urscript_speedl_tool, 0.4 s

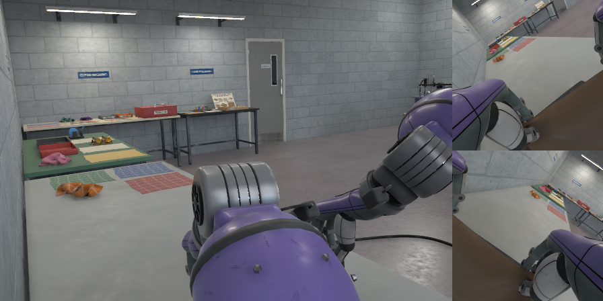R 146 286 542, -12 99 8, -54 -13 83, 4, tips 15 39 123, 25 57 126, 5 59 126, -13 53 122. L -19 287 464, 1 99 14, 35 13 -93, 2, tips 20 -40 123, 23 -58 126, 4 -56 125, -13 -51 122. Base. Camera 1257, -1 18 98, 100 5 0

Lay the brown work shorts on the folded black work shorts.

speedl(in_tool([-0.008, 0.052, 0.070, 0.02, 0.01, 0.00]), a=5) # right
rq_move(255) # right
set_thumb([0.000, 0.000, 0.000]) # right
set_index([0.000, 0.000, 0.003]) # right
set_middle([0.000, -0.003, 0.001]) # right
set_ring([0.000, 0.000, 0.000]) # right
speedl(in_tool([-0.013, -0.054, 0.067, 0.00, 0.00, 0.00]), a=5) # left
rq_move(255) # left
set_thumb([0.000, 0.000, 0.000]) # left
set_index([0.000, 0.000, 0.000]) # left
set_middle([0.000, 0.000, 0.000]) # left
set_ring([0.000, 0.000, 0.000]) # left
set_base([0.000, 0.000, 0.000])
